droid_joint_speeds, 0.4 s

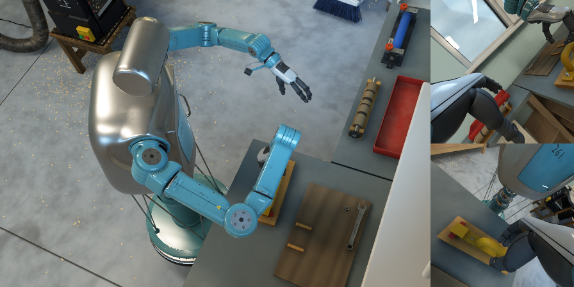R joints 74 39 -67 103 92 -100 -84, 431 -181 141, 25 -18 -95, -78 54 -31, 36, tips 15 21 125, 21 72 125, 4 72 125. L joints 49 40 -43 110 57 -50 1, 543 97 171, 25 -28 -93, -62 69 -38, 96, tips 15 12 123, 21 -106 124, 4 -106 125. Torso joints 288. Base. Camera 389 -871 1473, -10 53 -84, 98 -8 -16

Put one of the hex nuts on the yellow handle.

[0.00, 0.03, 0.10, -0.17, 0.07, 0.06, 0.25, 0.62, 0.000, 0.000, 0.000, 0.000, 0.000, 0.000, 0.000, 0.000, 0.000, 0.00, 0.00, 0.00, 0.00, 0.00, 0.00, 0.00, 0.00, 0.000, 0.000, 0.000, 0.000, 0.000, 0.000, 0.000, 0.000, 0.000, 0.000, 0.000, 0.000, 0.000]
